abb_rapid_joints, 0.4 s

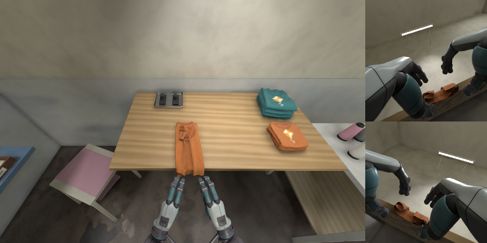R joints -4 34 -37 107 35 56 -27, 403 -91 -5, 92 34 -18, 17 7 98, 64, tips 21 16 153, 30 100 155, 5 100 154. L joints -13 10 -21 106 1 46 -7, 401 14 -6, 93 -32 -18, -17 8 -98, 64, tips 22 -16 153, 30 -100 154, 6 -100 154. Torso joints 488. Base. Head 0 48. Camera 190 1 671, 67 0 -74, 0 -100 0
T_ROB_R: MoveAbsJ [-3.8,34.2,-37.2,106.9,35.4,55.8,-27.4], vmax, fine, tool0;
T_ROB_R: g_MoveTo 64.2;
T_ROB_R: Set_thumb [21.4,15.6,153.2];
T_ROB_R: Set_index [29.8,100.0,154.6];
T_ROB_R: Set_middle [5.4,100.3,154.3];
T_ROB_L: MoveAbsJ [-12.7,9.8,-20.8,105.8,0.9,46.3,-6.7], vmax, fine, tool0;
T_ROB_L: g_MoveTo 63.6;
T_ROB_L: Set_thumb [21.5,-15.8,152.9];
T_ROB_L: Set_index [29.8,-99.7,154.4];
T_ROB_L: Set_middle [5.7,-99.9,154.3];
Set_torso [488.0];
Set_base [0.0,0.0,0.0];
Set_head [0.0,48.0];

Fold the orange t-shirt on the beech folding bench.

T_ROB_R: MoveAbsJ [-3.4,33.6,-37.6,106.1,35.2,55.8,-27.4], vmax, fine, tool0;
T_ROB_R: g_MoveTo 64.5;
T_ROB_R: Set_thumb [21.4,15.4,153.2];
T_ROB_R: Set_index [29.8,100.2,154.6];
T_ROB_L: MoveAbsJ [-12.0,9.6,-21.1,104.7,1.3,47.0,-5.8], vmax, fine, tool0;
T_ROB_L: g_MoveTo 63.7;
T_ROB_L: Set_thumb [21.6,-15.6,152.9];
T_ROB_L: Set_index [29.7,-99.0,154.4];
T_ROB_L: Set_middle [5.8,-100.4,154.3];
Set_base [0.0,-0.2,0.0];
